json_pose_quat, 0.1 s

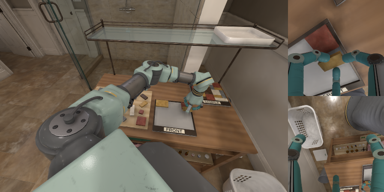R 367 -265 235, 0 0 -100, 0 100 0, 142, tips 0 -82 147, 71 41 147, -71 41 147. L 597 177 44, 0 1 -100, 63 -77 0, 31, tips 0 24 132, 21 -11 132, -21 -11 133. Base. Head 47 46. Camera 81 58 622, 47 51 -72, 73 -68 0
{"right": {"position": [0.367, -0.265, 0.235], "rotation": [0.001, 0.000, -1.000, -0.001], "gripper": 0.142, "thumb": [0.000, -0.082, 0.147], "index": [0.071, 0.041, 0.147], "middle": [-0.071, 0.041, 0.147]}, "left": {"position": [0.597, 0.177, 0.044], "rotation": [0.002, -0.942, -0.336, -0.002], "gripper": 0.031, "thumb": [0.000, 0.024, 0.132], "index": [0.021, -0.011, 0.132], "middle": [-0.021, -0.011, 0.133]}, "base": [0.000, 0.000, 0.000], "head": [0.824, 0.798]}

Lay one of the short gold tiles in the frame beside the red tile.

{"left": {"position": [0.596, 0.178, 0.045], "gripper": 0.016, "thumb": [0.000, 0.021, 0.131], "index": [0.015, -0.009, 0.129], "middle": [-0.015, -0.009, 0.129]}}
